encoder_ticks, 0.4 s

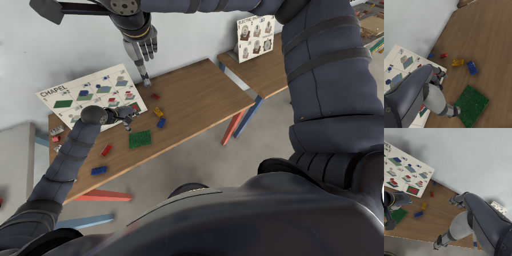R joints 111 18 -83 110 -104 97 -90, 471 13 469, 0 0 -100, 100 0 0, 96, tips 15 -12 123, 21 106 124, 4 106 125, -13 107 122, -28 104 102. L joints 27 35 -35 108 37 -72 14, 533 160 156, -1 0 -100, -89 45 1, 54, tips 15 0 124, 15 -94 125, 6 -44 75, -10 -40 66, -21 -39 60. Torso joints 811. Base. Head -17 60. Camera 114 -19 706, 48 -15 -87, -29 -96 0
3308,2257,1102,3297,864,3148,1020,96,15,-12,123,21,106,124,4,106,125,-13,107,122,-28,104,102,2355,2442,1654,3272,2465,1226,2205,54,15,0,124,15,-94,125,6,-44,75,-10,-40,66,-21,-39,60,811,0,0,2048,1853,2732

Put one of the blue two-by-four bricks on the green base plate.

3308,2258,1102,3297,864,3147,1020,96,15,-12,123,21,106,124,4,106,125,-13,107,122,-28,104,102,2398,2306,1570,3078,2416,1335,2127,55,15,1,124,15,-95,125,6,-44,75,-10,-40,66,-21,-39,59,811,0,0,2048,1855,2731
